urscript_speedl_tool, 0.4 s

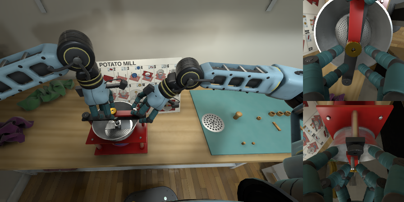R -49 355 257, -67 74 -3, 4 0 -100, 50, tips 19 -33 131, 19 33 131, -19 12 131, -19 -13 131. L -159 343 247, 0 100 0, 18 0 -98, 35, tips 19 26 131, 19 -25 131, -19 -17 129, -19 17 129. Base. Camera 1411, 0 76 65, 100 0 0

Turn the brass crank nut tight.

speedl(in_tool([0.000, 0.000, 0.000, 0.00, 0.00, 0.00]), a=5) # right
rq_move(139) # right
set_thumb([0.000, 0.000, 0.000]) # right
set_index([0.000, 0.000, 0.000]) # right
set_middle([0.000, 0.000, 0.000]) # right
set_ring([0.000, 0.000, 0.000]) # right
speedl(in_tool([0.016, 0.034, -0.002, 0.01, 0.00, -2.04]), a=5) # left
rq_move(175) # left
set_thumb([0.000, -0.006, 0.000]) # left
set_index([0.000, 0.002, 0.000]) # left
set_middle([0.000, -0.005, 0.001]) # left
set_ring([0.000, 0.005, 0.001]) # left
set_base([0.000, 0.000, 0.000])
